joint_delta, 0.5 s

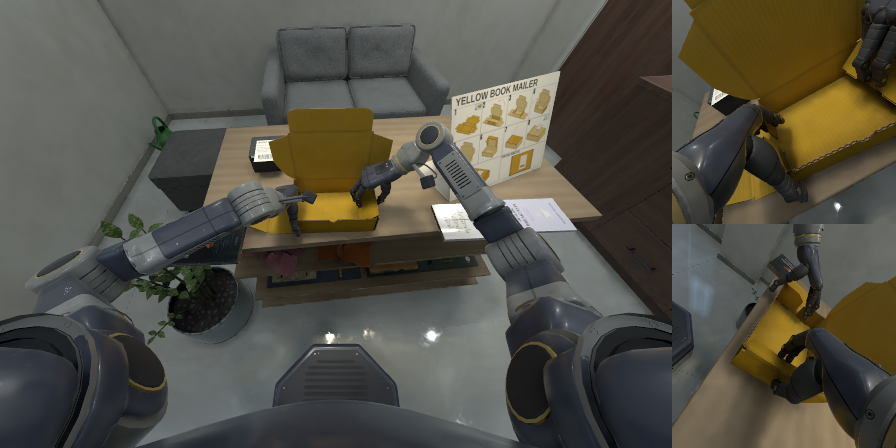R joints 29 62 -58 64 88 -86 -67, 543 -97 48, 0 8 -100, -4 100 8, 35, tips 15 24 124, 24 74 125, 6 75 124, -10 41 61, -21 40 55. L joints 48 64 -92 109 32 -68 69, 508 107 38, 7 -20 -98, -100 -3 -7, 96, tips 15 20 119, 21 -101 126, 6 -104 126, -14 -101 121, -27 -97 106. Torso joints 501. Base. Head 0 54. Camera 104 2 552, 58 0 -81, 0 -100 0

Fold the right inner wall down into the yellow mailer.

R517448548440563491390485t500504499i499495500m500495500r500500501l500500500 L497500502495505501499500t500499501i500499499m498501500r501501500l500498500 B500500500
